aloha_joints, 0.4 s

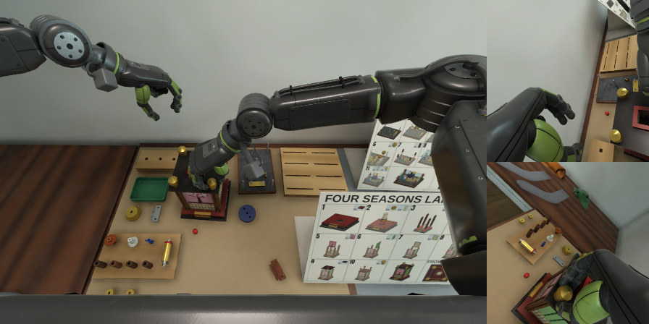R joints 92 19 -105 106 99 -40 -18, 355 81 217, 0 0 -100, -15 99 0, 18, tips 14 29 124, 23 62 125, 6 61 125, -10 40 59, -21 39 53. L joints 121 55 -124 104 112 -41 -11, 500 197 323, 1 -2 -100, -64 77 -2, 37, tips 15 -21 124, 24 -73 126, 6 -72 125, -10 -41 66, -21 -39 60. Torso joints 472. Base. Head 0 55. Camera 96 1 680, 57 0 -82, 0 -100 0
[2.113, 0.957, -2.169, 1.819, 1.957, -0.709, -0.197, 0.38, 0.015, -0.021, 0.124, 0.024, -0.073, 0.126, 0.006, -0.072, 0.125, -0.010, -0.041, 0.066, -0.021, -0.039, 0.060, 1.608, 0.328, -1.832, 1.844, 1.726, -0.691, -0.316, 0.19, 0.014, 0.029, 0.124, 0.023, 0.062, 0.125, 0.006, 0.061, 0.125, -0.010, 0.040, 0.059, -0.021, 0.039, 0.053, 0.472, 0.000, 0.000, 0.000, 0.001, 0.960]

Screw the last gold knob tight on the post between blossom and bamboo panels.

[2.114, 0.956, -2.168, 1.819, 1.957, -0.710, -0.195, 0.38, 0.015, -0.021, 0.124, 0.024, -0.073, 0.126, 0.006, -0.072, 0.125, -0.010, -0.041, 0.065, -0.021, -0.039, 0.060, 1.693, 0.323, -1.926, 2.028, 1.108, -0.676, 0.692, 0.03, 0.018, 0.041, 0.121, 0.022, 0.057, 0.124, 0.006, 0.055, 0.123, -0.010, 0.041, 0.057, -0.021, 0.040, 0.052, 0.471, 0.000, 0.000, 0.000, -0.002, 0.958]
